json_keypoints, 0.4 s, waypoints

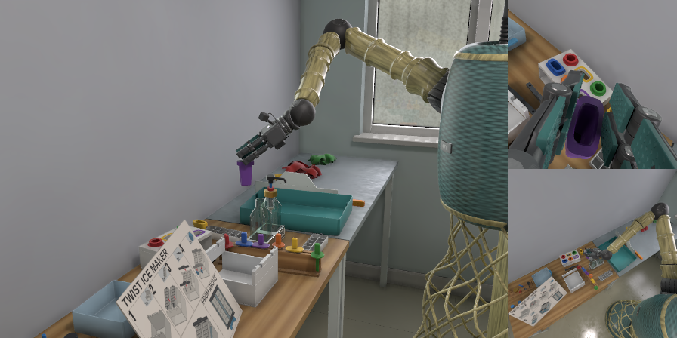R 746 -276 1153, 81 -4 -58, -4 -100 1, 28. Camera 908 1301 1545, -12 -96 -27, -99 12 -1
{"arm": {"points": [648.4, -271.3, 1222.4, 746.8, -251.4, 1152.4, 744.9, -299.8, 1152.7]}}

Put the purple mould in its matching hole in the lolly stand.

{"arm": {"points": [737.0, -322.0, 1215.1, 818.2, -263.5, 1145.4, 835.2, -302.9, 1145.5]}}
